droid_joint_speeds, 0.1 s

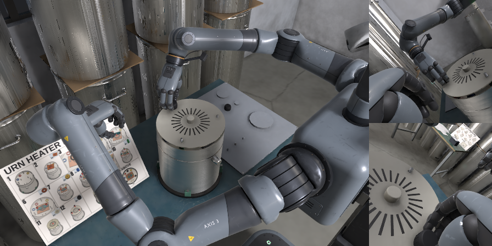R joints 88 25 -64 69 115 -75 -53, 574 112 288, 1 -1 -100, -37 93 -1, 24, tips 15 26 123, 25 67 124, 6 64 123, -13 41 58. L joints 26 62 17 92 115 -99 -48, 525 366 372, 10 -33 -94, -26 90 -34, 20, tips 17 -29 123, 25 -65 125, 6 -65 124, -14 -66 121. Torso joints 627. Base. Camera -51 624 991, 52 -48 -70, -67 -74 0

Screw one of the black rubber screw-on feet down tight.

[0.29, 0.65, -0.64, 1.09, -0.74, 1.17, 2.42, 0.91, 0.000, 0.000, 0.000, -0.001, -0.013, -0.002, 0.000, 0.000, 0.000, 0.000, 0.000, 0.000, 0.15, 0.05, -0.03, -0.09, 0.04, -0.05, 0.07, 0.79, 0.000, 0.000, 0.000, 0.000, 0.000, 0.000, 0.000, 0.000, 0.000, 0.000, 0.000, 0.000, -0.058, 0.000, 0.000, 0.00]
